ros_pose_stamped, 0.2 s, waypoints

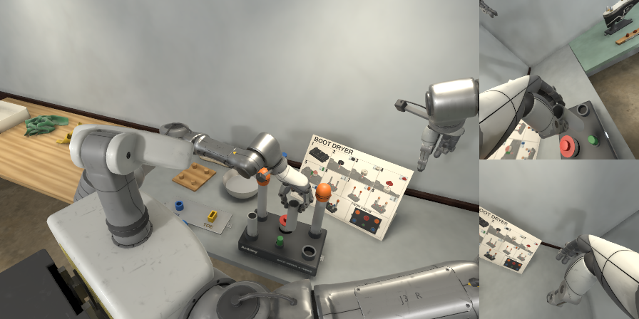R 721 -292 519, 0 0 -100, 100 -8 0, 69, tips 12 8 134, 26 93 135, 7 94 135, -11 43 71. L 561 -16 273, -1 0 -100, -52 85 0, 28, tips 15 -29 134, 26 -72 135, 8 -74 135, -11 -47 60. Base. Camera -64 -377 993, 58 55 -60, 69 -73 -1
right_pose: {position: {x: 0.7208, y: -0.2920, z: 0.5188}, orientation: {x: 0.736, y: 0.677, z: 0.000, w: 0.002}}
right_gripper: {position: 0.0695}
right_thumb: {thumb_x: 0.0116, thumb_y: 0.0078, thumb_z: 0.1340}
right_index: {index_x: 0.0261, index_y: 0.0934, index_z: 0.1354}
right_middle: {middle_x: 0.0067, middle_y: 0.0936, middle_z: 0.1353}
right_ring: {ring_x: -0.0107, ring_y: 0.0435, ring_z: 0.0714}
left_pose: {position: {x: 0.5608, y: -0.0162, z: 0.2729}, orientation: {x: 0.272, y: -0.962, z: -0.001, w: 0.002}}
left_gripper: {position: 0.0279}
left_thumb: {thumb_x: 0.0150, thumb_y: -0.0287, thumb_z: 0.1342}
left_index: {index_x: 0.0260, index_y: -0.0722, index_z: 0.1354}
left_middle: {middle_x: 0.0075, middle_y: -0.0735, middle_z: 0.1354}
left_ring: {ring_x: -0.0108, ring_y: -0.0467, ring_z: 0.0604}
base: {forward: 0.0000, left: 0.0000, turn_left: 0.000}

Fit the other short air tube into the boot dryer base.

right_pose: {position: {x: 0.7208, y: -0.2925, z: 0.5187}, orientation: {x: 0.735, y: 0.678, z: 0.000, w: 0.002}}
right_gripper: {position: 0.0696}
right_thumb: {thumb_x: 0.0119, thumb_y: 0.0078, thumb_z: 0.1340}
right_index: {index_x: 0.0260, index_y: 0.0935, index_z: 0.1354}
right_middle: {middle_x: 0.0066, middle_y: 0.0933, middle_z: 0.1353}
right_ring: {ring_x: -0.0108, ring_y: 0.0433, ring_z: 0.0712}
left_pose: {position: {x: 0.5716, y: -0.0565, z: 0.2420}, orientation: {x: 0.285, y: -0.959, z: 0.001, w: 0.000}}
left_gripper: {position: 0.0132}
left_thumb: {thumb_x: 0.0150, thumb_y: -0.0518, thumb_z: 0.1272}
left_index: {index_x: 0.0243, index_y: -0.0617, index_z: 0.1325}
left_middle: {middle_x: 0.0070, middle_y: -0.0624, middle_z: 0.1314}
left_ring: {ring_x: -0.0108, ring_y: -0.0460, ring_z: 0.0608}
